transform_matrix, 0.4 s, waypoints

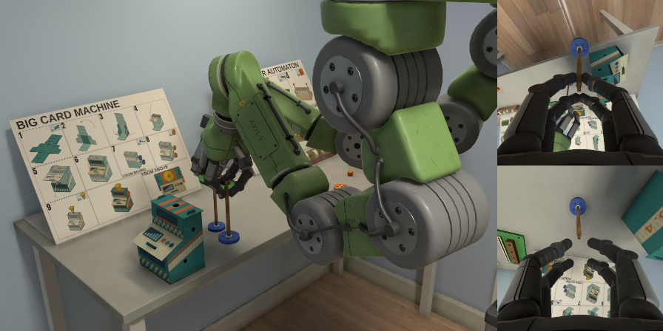R 664 -3 953, 32 14 -94, -33 94 3, 22, tips 18 -19 147, 18 19 147, -18 19 147, -18 -19 147. L 476 110 1009, 33 -12 -94, 34 94 0, 3, tips 19 7 147, 18 -12 147, -18 -7 146, -18 5 146. Base. Camera -249 721 1426, 68 -64 -37, -69 -72 -3
right matrix: -0.886 -0.332 0.323 0.664 -0.303 0.943 0.139 -0.003 -0.350 0.025 -0.936 0.953; gripper: 0.022; thumb: 0.018 -0.019 0.147; index: 0.018 0.019 0.147; middle: -0.018 0.019 0.147; ring: -0.018 -0.019 0.147
left matrix: -0.882 0.342 0.325 0.476 0.322 0.940 -0.115 0.110 -0.345 0.003 -0.939 1.009; gripper: 0.003; thumb: 0.019 0.007 0.147; index: 0.018 -0.012 0.147; middle: -0.018 -0.007 0.146; ring: -0.018 0.005 0.146
base: 0.000 0.000 0.000

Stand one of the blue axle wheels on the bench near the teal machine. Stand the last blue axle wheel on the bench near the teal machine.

right matrix: -0.783 -0.544 0.301 0.637 -0.479 0.837 0.267 -0.039 -0.397 0.065 -0.915 0.958; gripper: 0.044; thumb: 0.018 -0.032 0.147; index: 0.018 0.032 0.147; middle: -0.018 0.032 0.147; ring: -0.018 -0.032 0.147
left matrix: -0.875 0.363 0.320 0.513 0.341 0.932 -0.124 0.078 -0.343 0.000 -0.939 1.001; gripper: 0.000; thumb: 0.019 0.000 0.143; index: 0.018 0.000 0.142; middle: -0.018 0.001 0.142; ring: -0.018 -0.004 0.142
